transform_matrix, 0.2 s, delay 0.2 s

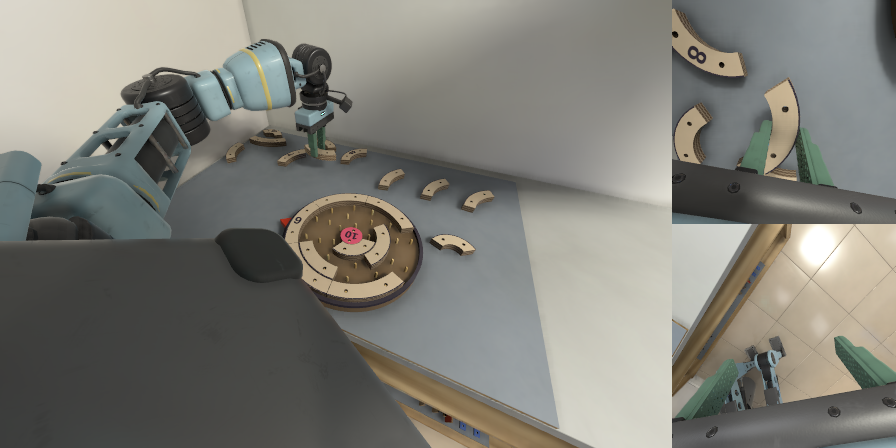R 376 -328 181, 0 0 -100, -17 -99 0, 110. L 538 576 76, 1 0 -100, -93 -36 -1, 28. Base. Head 52 47. Camera 205 63 407, 42 54 -73, 79 -62 0
right matrix: 0.986 -0.168 0.002 0.376 -0.168 -0.986 0.001 -0.328 0.002 -0.001 -1.000 0.181; gripper: 0.110
left matrix: 0.355 -0.935 0.014 0.538 -0.935 -0.355 0.000 0.576 0.005 -0.013 -1.000 0.076; gripper: 0.028
base: 0.000 0.000 0.000
head: 0.908 0.819

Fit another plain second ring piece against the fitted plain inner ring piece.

right matrix: 0.986 -0.168 0.002 0.376 -0.168 -0.986 0.001 -0.328 0.002 -0.002 -1.000 0.181
left matrix: 0.390 -0.921 0.004 0.499 -0.921 -0.390 -0.001 0.505 0.003 -0.003 -1.000 0.080; gripper: 0.024
